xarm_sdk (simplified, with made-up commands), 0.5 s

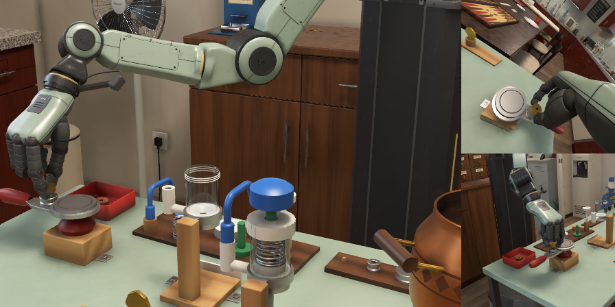R 733 -188 118, 0 1 -100, 97 23 1, 4, tips 9 40 149, 32 73 151, 9 52 85, -14 49 76. Camera 1268 853 563, -65 -69 -33, -73 69 0
arm.set_servo_cartesian([733.5, -188.4, 118.2, 179.7, -0.3, 103.0])
arm.set_gripper_position(27)
arm.move_thumb(8.9, 40.1, 148.8)
arm.move_index(32.1, 73.3, 151.2)
arm.move_middle(8.6, 52.4, 85.4)
arm.move_ring(-13.8, 49.4, 76.2)

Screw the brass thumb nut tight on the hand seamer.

arm.set_servo_cartesian([732.8, -188.5, 118.4, 179.7, -0.2, 103.0])
arm.set_gripper_position(0)
arm.move_thumb(23.9, 51.1, 144.7)
arm.move_index(22.9, 61.7, 146.9)
arm.move_middle(8.5, 52.4, 85.5)
arm.move_ring(-13.8, 48.8, 75.9)
